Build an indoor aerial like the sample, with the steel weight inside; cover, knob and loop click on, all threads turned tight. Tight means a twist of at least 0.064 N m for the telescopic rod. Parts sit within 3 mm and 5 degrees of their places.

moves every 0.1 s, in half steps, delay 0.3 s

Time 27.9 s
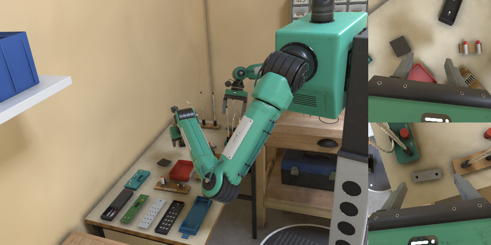C527 R547702661476588460414500552095e652647685 L479693586484584552596501529062e516667471

R502498498e483444527
R502498498e481444525
Re481452519
hold
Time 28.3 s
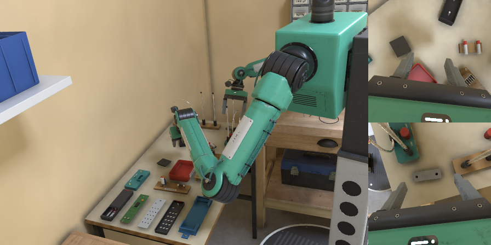C527 R547702661476588460414500551095e650634692 L478693586484584552596501529062e516667471

hold
hold
hold
R505522490500502500500
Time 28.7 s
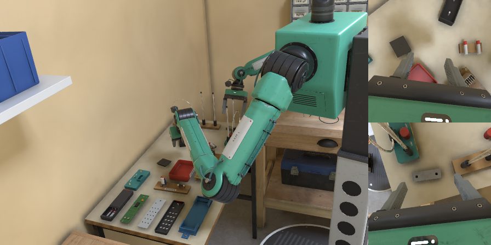C527 R547702661476588460414500551095e647624696 L478693586484584552596501529062e516667471

R505546482
R503558478500502500500
R499558478500502500500e479526489
R495552478
R493538482500502500500
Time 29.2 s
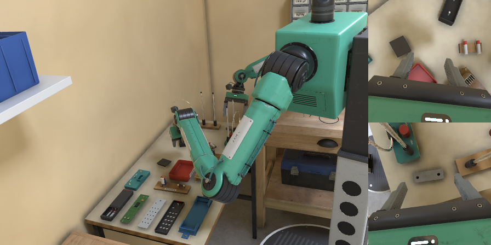C527 R547707659476588460415500552095e647627695 L479693586484584552596501529062e516667471

R497520490
R500504496
hold
R502498498500500500460
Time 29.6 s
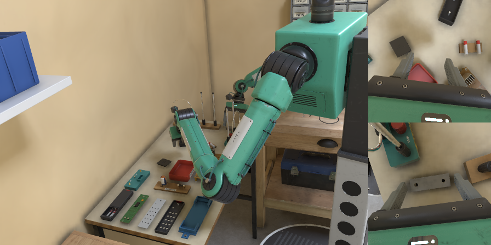C527 R546719655475588460415500553095e643632693 L478694586484584552596501529062e516667471

R500498498500500500460
R500498500500500500460
R500498500500500500490
R502498500500500500490
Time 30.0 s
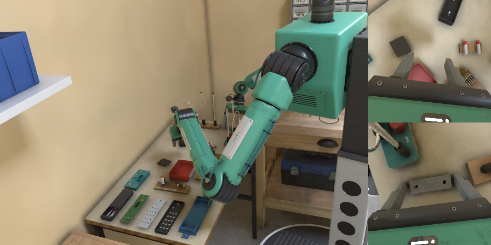C527 R546720654475588460415500553087e643633693 L479693586484584552596501529062e516667471

R502498498500500500490
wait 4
R500470500
R502438500
R502408500500502500500
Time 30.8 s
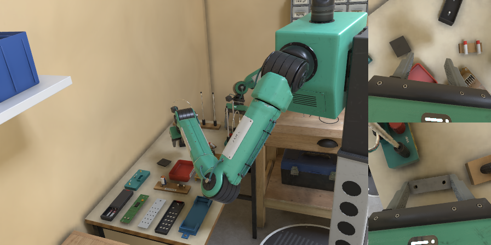C527 R546720654475588460415500553079e643633692 L479693586484584552596501529062e516667471

R502392498500504500500
R502380498502510498500
R500378500502516496500
R500378500502518498500e511444517
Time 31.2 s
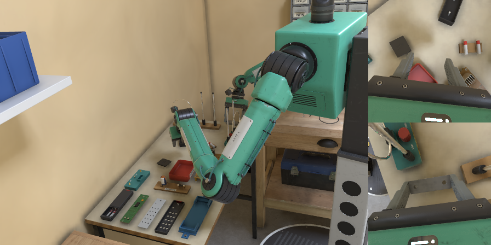C527 R546708655475588460416500554079e645628695 L478694587484584552596501529062e516667471

R496378500502520498500
R484384495502524498500
R465390488502526498500
R437410481502526498500
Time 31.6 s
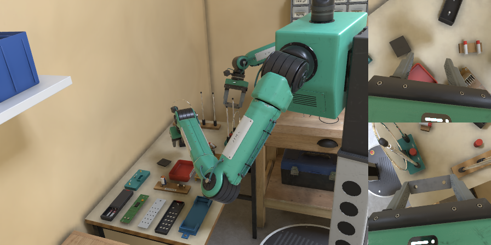C527 R546682655472589465422501563079e649616699 L479694586484584552596501529062e516667471

R411434473502526498500
R396462468500524500500e387488486
R388482464500522500500
R386494464502522502500
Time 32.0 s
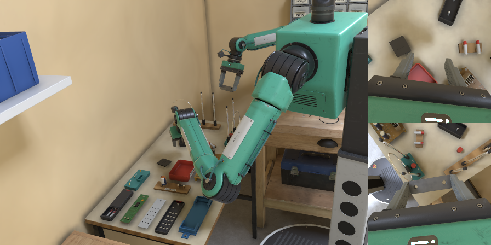C527 R538659653468590472435501576079e642608700 L479693586483584552596501529062e516667471

R388500464502522502500
R390512466500524504500
R396530468500524504500
R413560473500526504500
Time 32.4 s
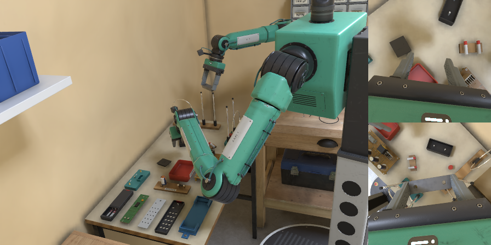C527 R513655646464591478450501586079e617607696 L478694586484584552596501529062e516667471

R435586480500528504500
R464606492500526506500
R488616499500522506500e491558475
R500620502500520504500
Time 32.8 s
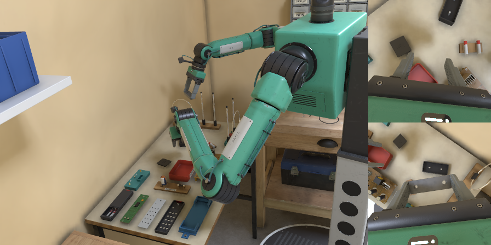C527 R493660640460590484464501593079e597611685 L478694586484584552596501529062e516667471

R502616502498518504500
R504604502498516504500
R506588502500512504500
R506566502
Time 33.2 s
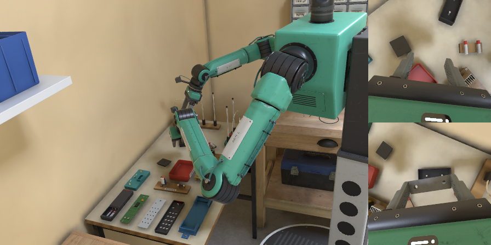C527 R485683638456589492482500598079e593623679 L478694586484584552596501529062e516667471

R504550502
R504528500
hold
R504498500
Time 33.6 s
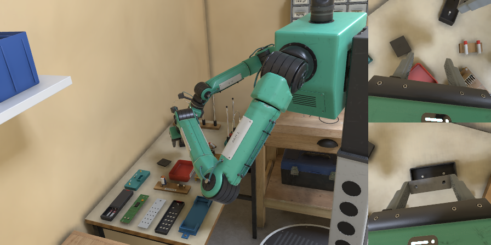C527 R485706638453588496493501600079e594634674 L478694586484584552596501529062e516667471

R504496500500502500500
hold
hold
R490506503
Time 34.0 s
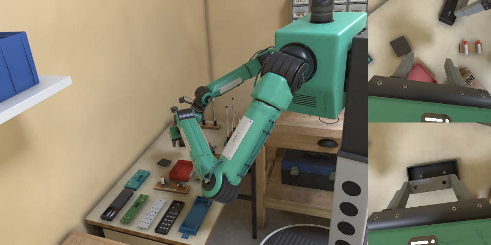C527 R485710638453588496492501600079e594635673 L478694586484584552596501529062e516667471

R478514505
R476516505500502502500
R482514503
R492512504
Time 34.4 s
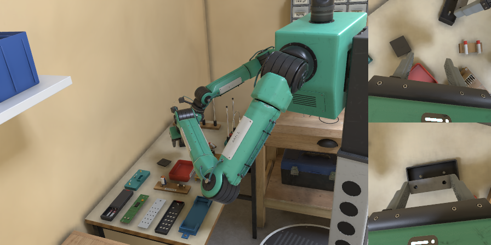C527 R484711639453588496493501600079e593636672 L478694586484584552596501529062e516667471

R498510502
R502510500
R502512498
R502514500
